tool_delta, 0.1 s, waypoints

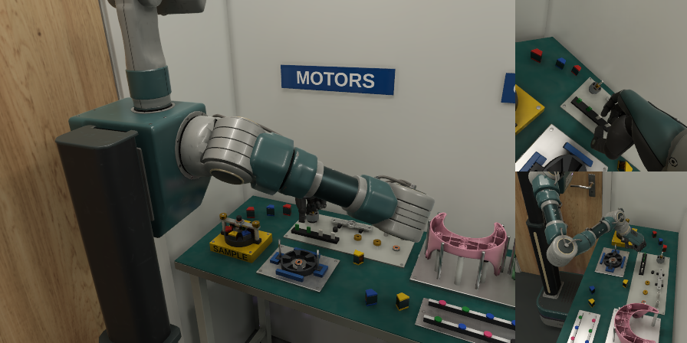R 102 641 1085, 0 100 1, 39 -1 92, 10, tips 18 29 106, 18 65 108, 6 43 74, -10 40 66, -22 39 58. Base. Camera 737, -3 41 91, 100 7 0

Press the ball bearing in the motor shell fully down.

R492450513500501495500t500500500i500500500m500500499r500500500l501500499 B500500500
